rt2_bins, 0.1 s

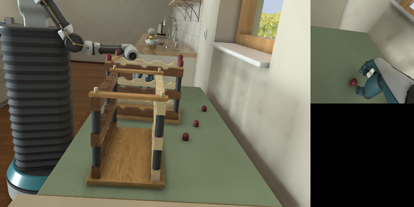R 579 -211 69, 0 0 -100, 97 26 0, 38, tips 15 20 124, 24 74 125, 6 73 126, -10 40 66, -21 39 60. Base. Camera 224 -1633 455, 27 91 -32, 96 -27 7

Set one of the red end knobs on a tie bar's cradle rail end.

0 128 127 121 127 127 129 153 128 128 128 128 128 128 128 128 128 128 128 128 128 128 128 128 128 128
